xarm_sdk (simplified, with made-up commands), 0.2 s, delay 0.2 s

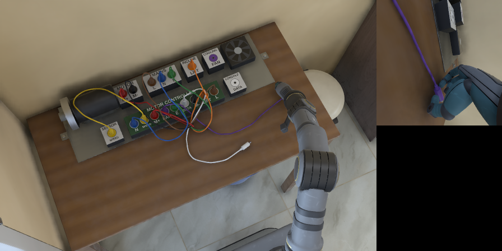R 547 -280 0, 10 -48 -87, 98 20 0, 11, tips 14 23 90, 14 56 91, 5 36 62. Base. Camera 89 265 1424, 32 -13 -94, -41 -91 -1
arm.set_servo_cartesian([547.3, -279.7, 0.0, 180.0, 29.3, 101.3])
arm.set_gripper_position(114)
arm.move_thumb(14.3, 22.8, 90.1)
arm.move_index(14.4, 56.1, 91.1)
arm.move_middle(5.5, 36.2, 62.1)
base.move(0.0, 0.0, 0.0)

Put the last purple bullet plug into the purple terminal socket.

arm.set_servo_cartesian([547.1, -279.6, 0.8, 180.1, 29.2, 101.3])
arm.set_gripper_position(32)
arm.move_thumb(14.3, 27.8, 90.1)
arm.move_index(14.7, 49.8, 91.1)
arm.move_middle(5.5, 36.5, 61.9)
